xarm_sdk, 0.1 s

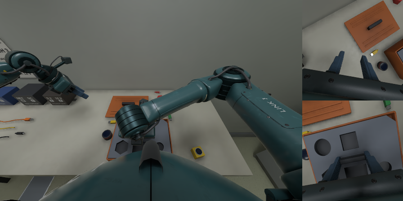R 299 42 100, 30 -1 -95, -1 -100 1, 59. L 476 331 167, 30 -31 -90, -70 -71 1, 43. Base. Head 0 46. Camera 110 0 496, 70 0 -72, 0 -100 0
right.set_servo_cartesian([298.5, 42.0, 99.9, 179.5, -17.4, -0.2])
right.set_gripper_position(459)
left.set_servo_cartesian([476.3, 331.4, 167.2, 179.4, -25.2, -44.4])
left.set_gripper_position(332)
base.move(0.0, 0.0, 0.0)
head.move(-0.1, 45.9)

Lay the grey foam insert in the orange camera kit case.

right.set_servo_cartesian([298.1, 41.4, 95.0, 179.7, -17.2, -0.3])
right.set_gripper_position(372)
left.set_servo_cartesian([476.3, 331.3, 167.3, 179.4, -25.2, -44.4])
head.move(0.0, 45.7)
